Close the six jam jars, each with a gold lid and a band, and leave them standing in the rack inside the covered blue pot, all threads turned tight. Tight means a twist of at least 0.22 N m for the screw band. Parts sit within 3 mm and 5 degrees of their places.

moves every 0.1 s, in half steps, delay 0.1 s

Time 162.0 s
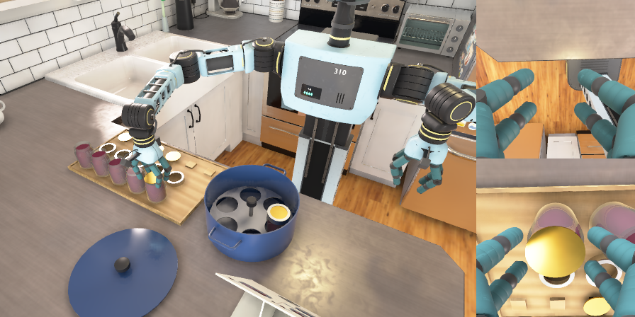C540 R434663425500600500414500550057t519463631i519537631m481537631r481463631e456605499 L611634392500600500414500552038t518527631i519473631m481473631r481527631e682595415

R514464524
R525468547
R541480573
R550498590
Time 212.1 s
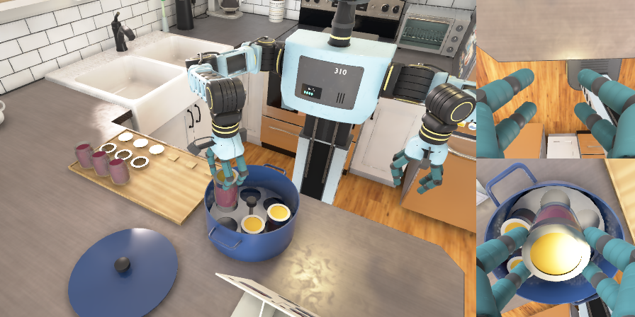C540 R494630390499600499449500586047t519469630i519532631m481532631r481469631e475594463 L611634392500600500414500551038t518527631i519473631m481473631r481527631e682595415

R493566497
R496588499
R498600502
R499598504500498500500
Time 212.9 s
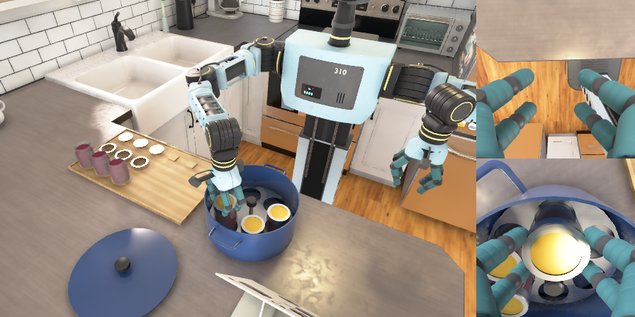C540 R493655389500600501448500585047t519469630i519532631m481532631r481469631e474605464 L611634392500600500414500552038t518527631i519473631m481473631r481527631e682595415

R501536504
R499534504
R499522504
hold
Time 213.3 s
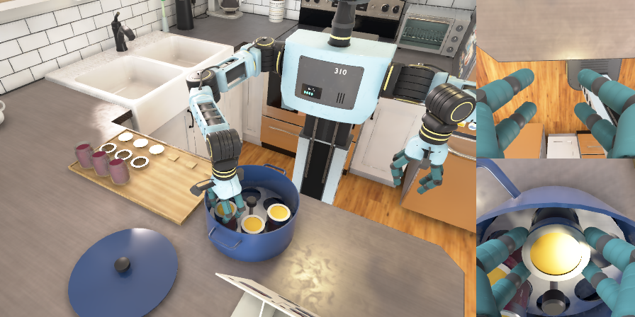C540 R493662389500600501448500585047t519469630i519532631m481532631r481469631e475608464 L611634392500600500414500551038t518527631i519473631m481473631r481527631e682595415

R501502504
hold
hold
R500500502t500515497i500477494m500477494r500523494
Rt500501500i500500501m500500501r500499500
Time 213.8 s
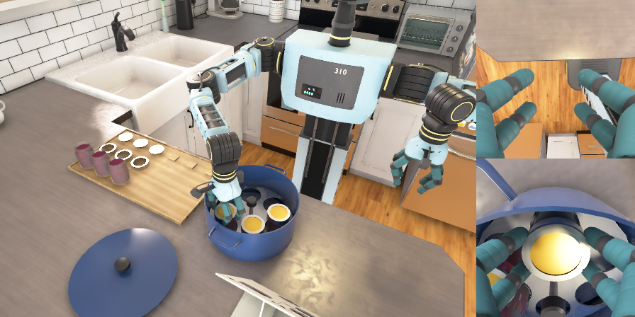C540 R493663389500600500448500585047t519469630i519532631m481532631r481469631e475608464 L611634392500600500414500552038t518527631i519473631m481473631r481527631e682595415

Rt500498500i500502500m500502500r500498500
Rt500497500i500503500m500503500r500497500
hold
hold
R499492504
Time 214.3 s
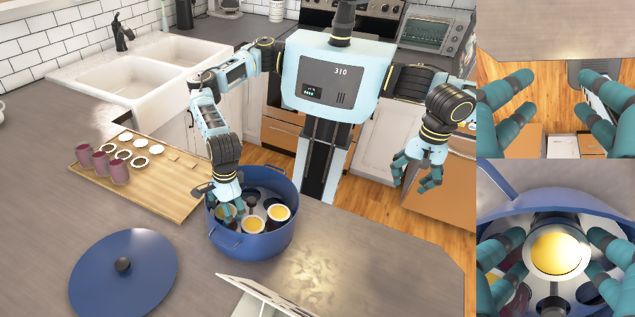C540 R493663389500600500448500585054t520466630i519536631m481536631r481465631e475608464 L611634392500600500414500552038t518527631i519473631m481473631r481527631e682595415

R499476504
R501456504i500499500m500499500
R501434504
R500426502t499499500r500499500
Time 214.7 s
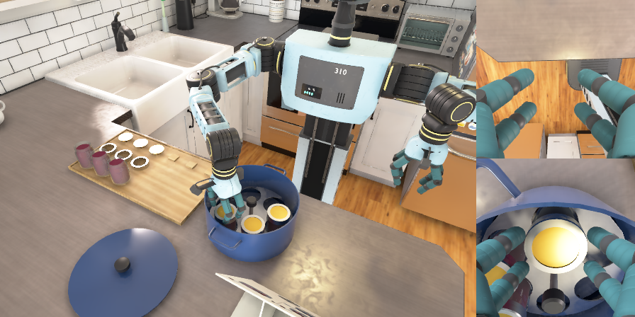C540 R493658389500600500448500585054t520465630i519536631m481536631r481465631e474607464 L611634392500600500414500552038t518527631i519473631m481473631r481527631e682595415

R499432504
R498448502i500501500
Rm500501500
hold
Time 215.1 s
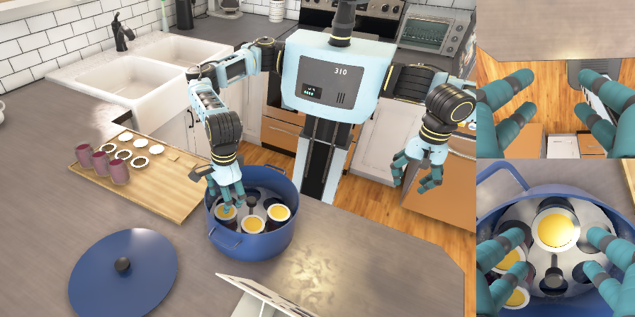C540 R493648389500600500448500585055t519465630i519536631m481536631r481465631e474602464 L611634392500600500414500551038t518527631i519473631m481473631r481527631e682595415

R501496504
hold
hold
B500499501
B498493504
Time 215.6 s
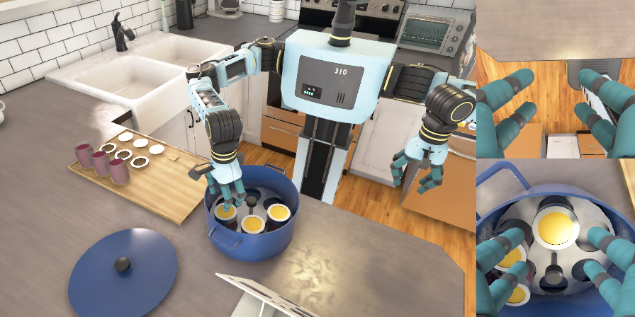C540 R493647389500600500448500585055t519465630i519536631m481536631r481465631e474601463 L611634392500600500414500551038t518527631i519473631m481473631r481527631e682595415

B496480511
B494466518
B492454525
R489500510 B490446529
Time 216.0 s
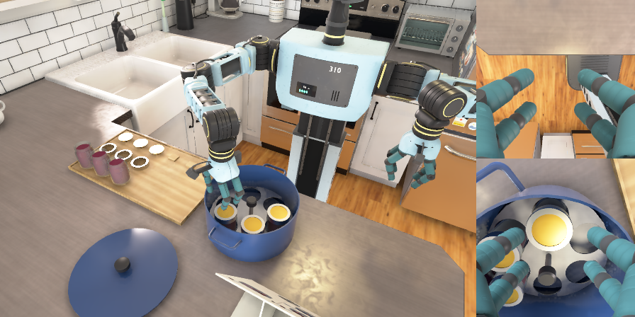C540 R490647392500600501444500583055t519465630i519536631m481536631r481465631e469601466 L608634399500600500412500548038t518527631i519473631m481473631r481527631e678594423

B489441532
B489441532
B490444530
B491451527
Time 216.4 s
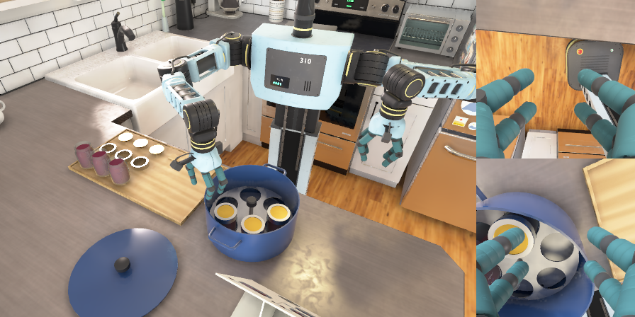C540 R478647401501600500436500577055t519465630i519536631m481536631r481465631e449601471 L594634420500600500408500539038t518527631i519473631m481473631r481527631e662595453

B493461521
B495475514
B498489506
hold
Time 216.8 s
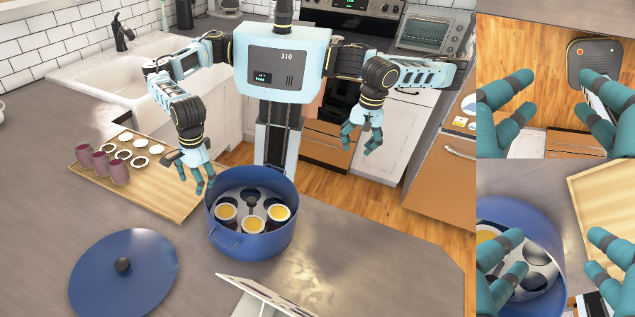C540 R472648404501600500433500574055t519465630i519536631m481536631r481465631e441601472 L587634428501600500406501534038t518527631i519473631m481473631r481527631e654595464

hold
hold
hold
hold
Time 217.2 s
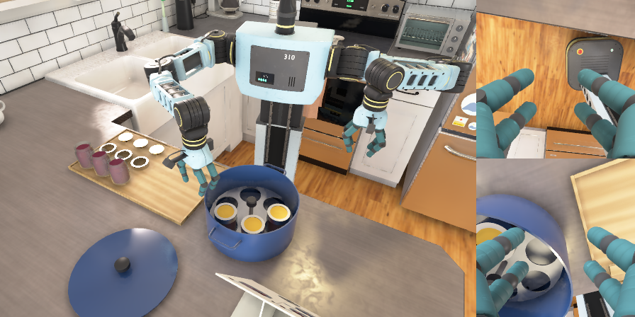C540 R474647403500600500433500574055t519465630i519536631m481536631r481465631e441601472 L589634427500600500406500534038t518527631i519473631m481473631r481527631e654595464

hold
hold
hold
hold
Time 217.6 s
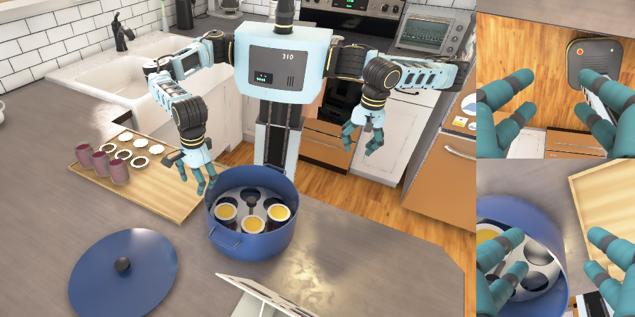C540 R473647403500600500433500574055t519465630i519536631m481536631r481465631e441601472 L589634427500600500406500534038t518527631i519473631m481473631r481527631e654595464

hold
hold
R489504518500498500500t500502500i500497500m500497500r500502500
R477508536500496500500t500504500i500493500m500494500r500506500
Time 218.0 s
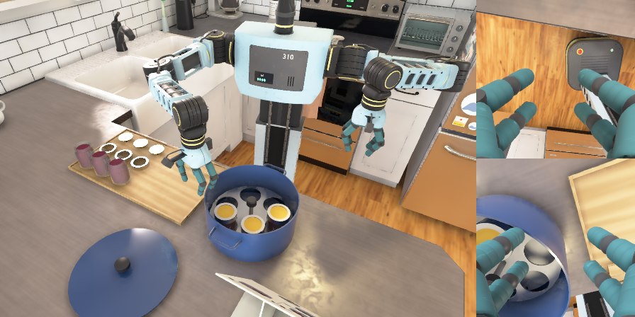C540 R473648403500600500432500574055t519465630i519536631m481536631r481465631e441602472 L589634427500600500406500534038t518527631i519473631m481473631r481527631e654595464

R461516563500494500500t500502500i500497500m500497500r500502500
R446522587500492500500t500505500i500492499m500492499r500508499
R433528605500490500500t500499500i500501500m500501500r500499500
R427530616502488500500
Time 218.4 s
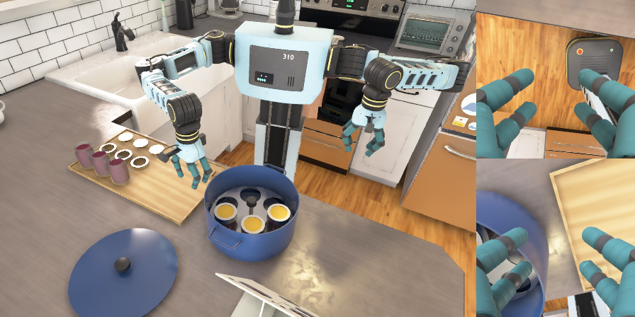C540 R467650413500600500430500571045t519469630i519530631m481531631r481470630e433603479 L589634427500600500406500534038t518527631i519473631m481473631r481527631e654595464

R425532621502488500500t500497501
R425532621502488500500
R425532621502488500500
R425532621502488500500
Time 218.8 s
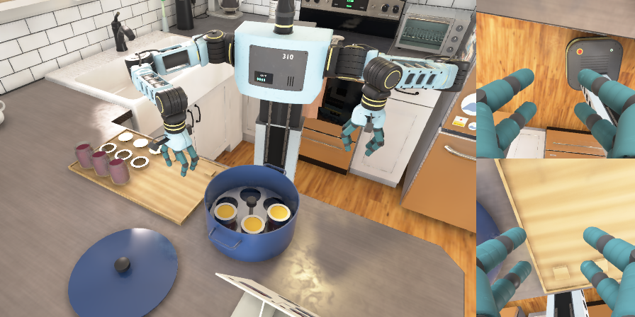C540 R455656432500600499425500566051t519466631i519533631m481533631r481467631e420606497 L589634428500600500406500534038t518527631i519473631m481473631r481527631e654595464

R425532621502488500500
R425532621502488500500
R425532621502488500500
R425534621502488500500
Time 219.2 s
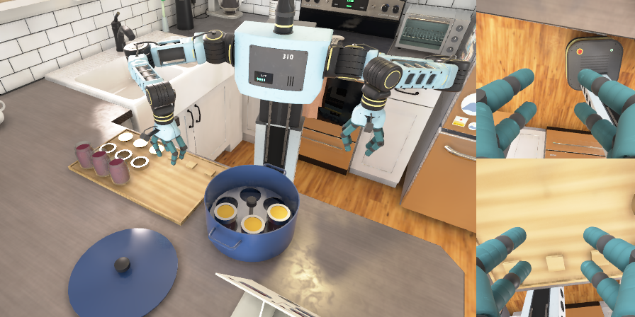C540 R443661451500600499421501561051t519466631i519533631m481533631r481467631e412605519 L589634428500600500406500534038t518527631i519473631m481473631r481527631e654595464

R425532621502488500500
R427532620502488500500
R429532616502488500500
R434530609502488500500
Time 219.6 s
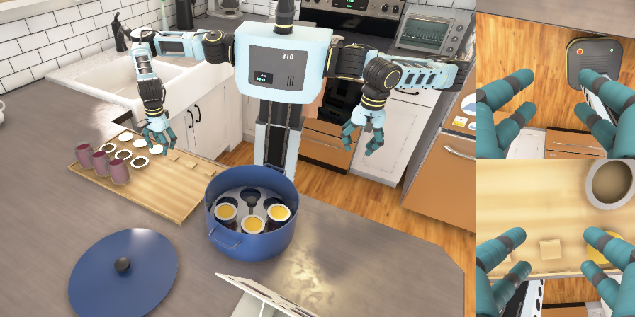C540 R430667470500600499417501555051t519466631i519533631m481533631r481467631e412600542 L588634428500600500406500534038t518527631i519473631m481473631r481527631e654595464

R445524589500490500500
R460516569
R476510542500496502500e517492534
hold
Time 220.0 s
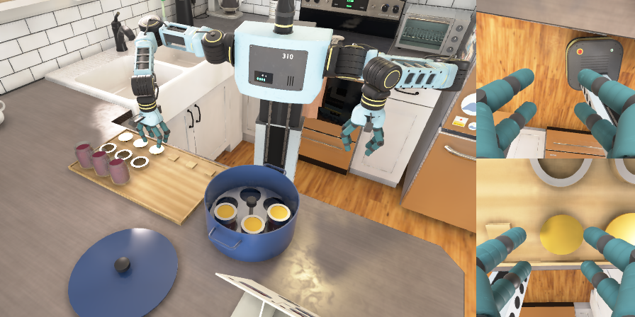C540 R421671485500600499414501551051t519466631i519533631m481533631r481467631e418594559 L588634428500600500406500534038t518527631i519473631m481473631r481527631e654595464

hold
hold
hold
hold
hold
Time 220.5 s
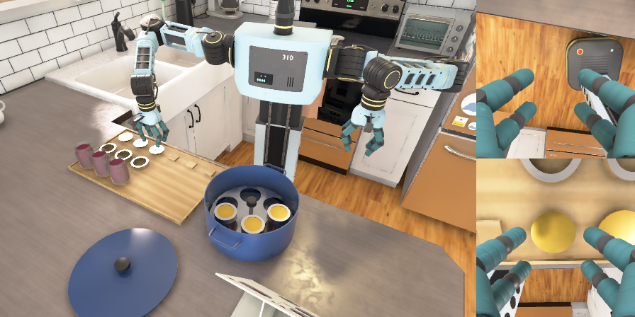C540 R420671486500600500414500550051t519466631i519533631m481533631r481467631e419594559 L588634428500600500406500534038t518527631i519473631m481473631r481527631e654595463

hold
R502498500
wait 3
R502516502
R504532501
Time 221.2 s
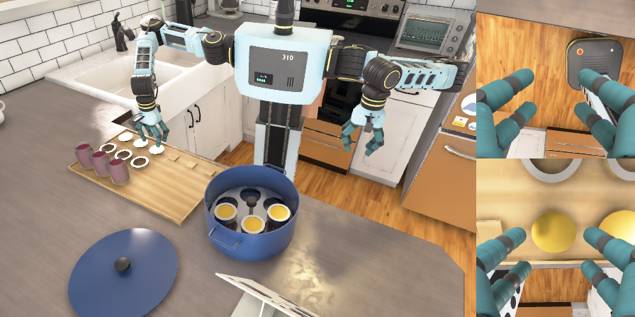C540 R421671486500600500414500550051t519466631i519533631m481533631r481467631e418594559 L588634428500600500406500534038t518527631i519473631m481473631r481527631e654595463

R504548501
R502552500500500500500
R502546502
R500536502
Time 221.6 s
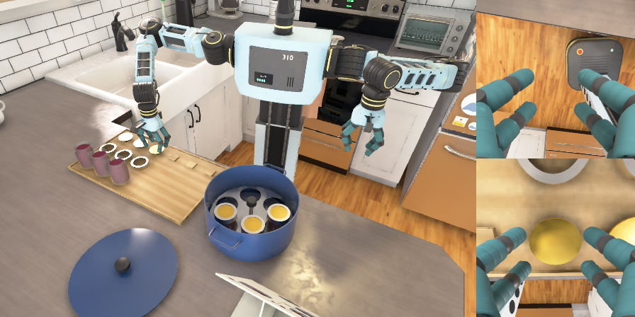C540 R421680485500600500414500550051t519466631i519533631m481533631r481467631e417596556 L588634428500600500406500534038t518527631i519473631m481473631r481527631e654595463

R501522504
hold
hold
R502500502t500505499i500495500m500495500r500505500
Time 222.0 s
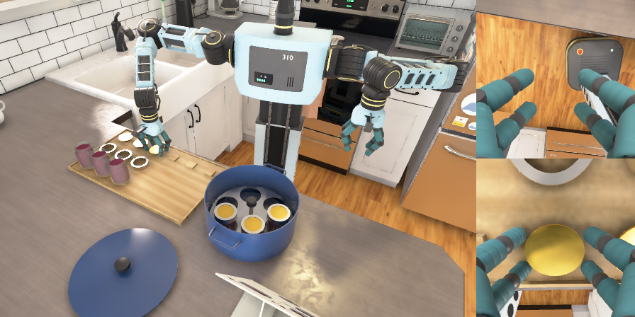C540 R421682486500600500414500550051t519466631i519533631m481533631r481467631e417596555 L588634428500600500406500534038t518527631i519473631m481473631r481527631e654595464

hold
Rt500505500
Rt500501500i500501500m500495500r500500501
Ri500498500m500499500r500501500
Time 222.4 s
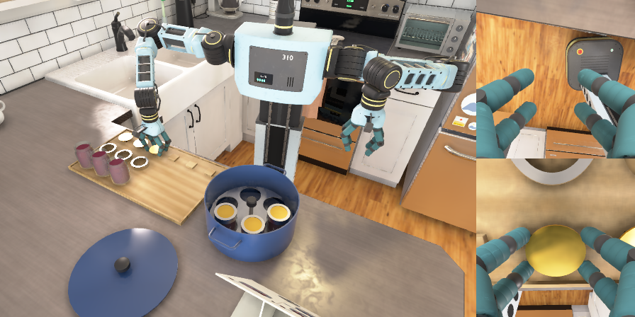C540 R421683486500600500414500550044t519470631i519530631m481530631r481470631e417596555 L588634428500600500406500534038t518527631i519473631m481473631r481527631e654595464

hold
hold
R500486500i500499500
R497470496
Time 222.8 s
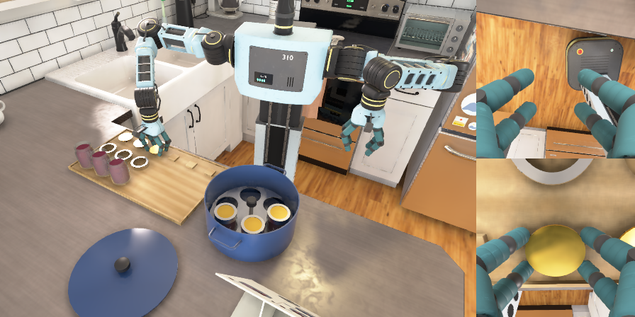C540 R421682486500600500414500550044t519469631i519530631m481530631r481470631e417596555 L588634428500600500406500534038t518527631i519473631m481473631r481527631e654595464

R489452481
R478440463
R467428442
R458422425
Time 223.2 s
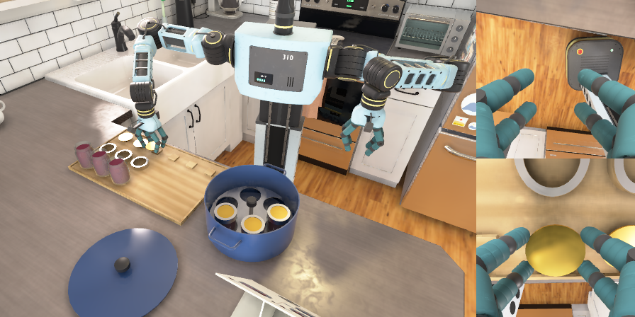C540 R418673480500600500414500550045t519469631i519530631m481530631r481470631e416596554 L589634428500600500406500534038t518527631i519473631m481473631r481527631e654595463

R453420416
R450422410
R449430405e479518412
R447440401e483516401
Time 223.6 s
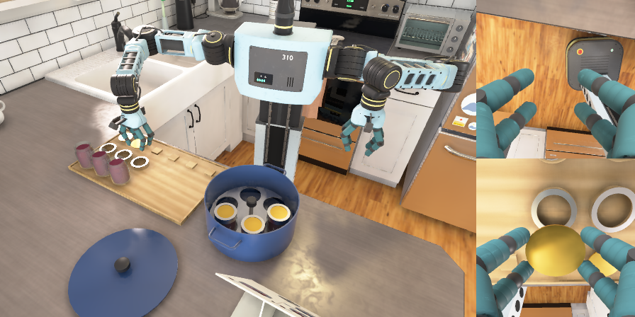C540 R410661466501600500414501550045t519469631i519530631m481530631r481470631e412600542 L588634428500600500406500534038t518527631i519473631m481473631r481527631e654595464

R444454399e490514394
R447468405e497514397
R456478422e501508413
R469484442
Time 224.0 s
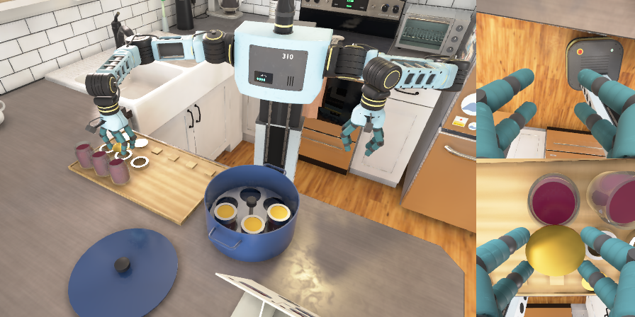C540 R402655452501600500414501550045t519469631i519530631m481530631r481470631e411602529 L588634428500600500406500534038t518527631i519473631m481473631r481527631e654595464

R481490467
hold
hold
R500500500
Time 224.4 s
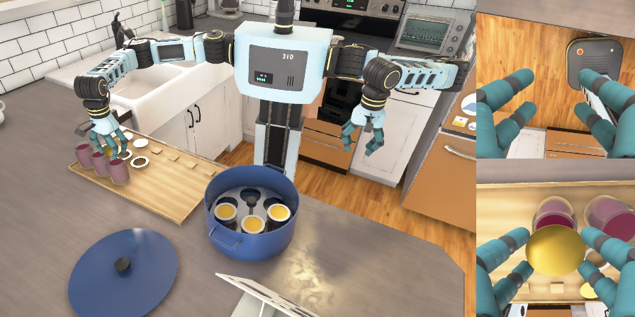C540 R398653446500600500414500551045t519469631i519530631m481530631r481470631e412602521 L589634428500600500406500534038t518527631i519473631m481473631r481527631e654595464

hold
hold
R502516502
R504530501
R504542501
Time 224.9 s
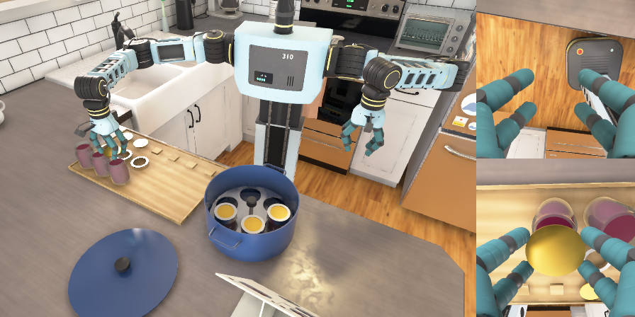C540 R398655445500600500414500550045t519469631i519530631m481530631r481470631e412603521 L589634428500600500406500534038t518527631i519473631m481473631r481527631e654595464

R502542502
R500538502
R500530502
Rr500501500
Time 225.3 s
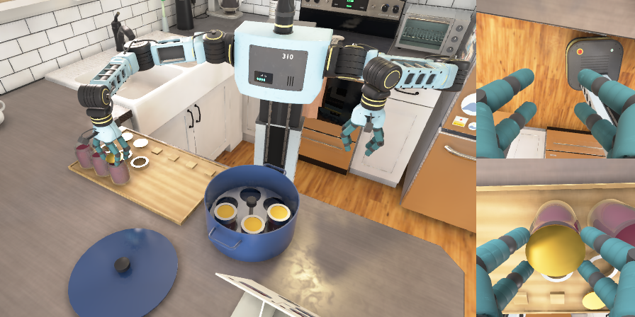C540 R398662445500600500414500550045t519469631i519530631m481530631r481470631e412604521 L588634428500600500406500534038t518527631i519473631m481473631r481527631e654595464

R502508502t500499500i500501500m500501500r500499500
Rt500496500i500504500m500504500r500496500
Rt500494500i500506500m500506500r500494500
R500500502i500506500m500506500r500494500
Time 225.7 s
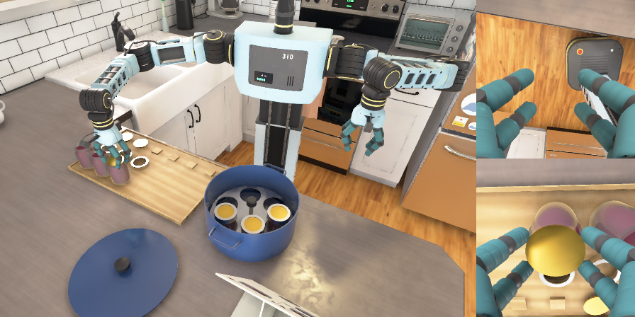C540 R399663445500600500414500550048t519467631i519532631m481532631r481468631e412605521 L588634428500600500406500534038t518527631i519473631m481473631r481527631e654595464

hold
hold
hold
hold
R502484502
